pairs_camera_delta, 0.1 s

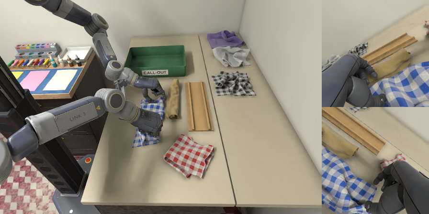R -40 88 748, -3 61 80, 100 -5 7, 24, tips 15 19 124, 15 74 125, 6 43 75, -10 40 66, -21 39 60. L -11 -30 913, 43 75 51, -90 32 29, 24, tips 15 -19 124, 15 -74 126, 7 -43 74, -10 -40 66, -22 -39 59. Base. Camera 641, -7 -72 -70

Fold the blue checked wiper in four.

R: position x=+3 y=+1 z=+1 rotation rx=-0.1 ry=-0.3 rz=-0.2 grip=+1 thumb thumb_x=+0 thumb_y=+0 thumb_z=+0 index index_x=+0 index_y=+0 index_z=+0 middle middle_x=+0 middle_y=+1 middle_z=+0 ring ring_x=+0 ring_y=+0 ring_z=+0 little little_x=+0 little_y=+0 little_z=+0 | L: position x=-6 y=+0 z=+1 rotation rx=-0.1 ry=-1.0 rz=-0.5 grip=-1 thumb thumb_x=+0 thumb_y=+0 thumb_z=+0 middle middle_x=+0 middle_y=+0 middle_z=+0 ring ring_x=+0 ring_y=+0 ring_z=+0 little little_x=+0 little_y=+0 little_z=+0 | base forward=+0 left=+0 turn_left=+0.0
